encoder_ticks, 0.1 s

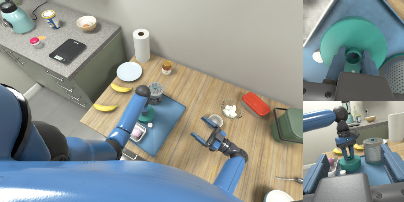R joints 29 -10 83 96 -98 -106, 402 -144 212, 39 91 13, 92 -39 1, 94. L joints -7 7 86 0 -92 108, 474 165 69, 0 0 -100, 98 18 0, 30. Torso joints 768. Base. Camera 95 17 917, 48 13 -87, 26 -97 0
2381,1937,2996,3136,932,839,94,1965,2123,3024,2047,996,3275,30,768,0,0,2048

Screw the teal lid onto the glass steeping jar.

2382,1937,2996,3136,931,839,94,1964,2120,3102,2048,921,3319,0,768,0,0,2048
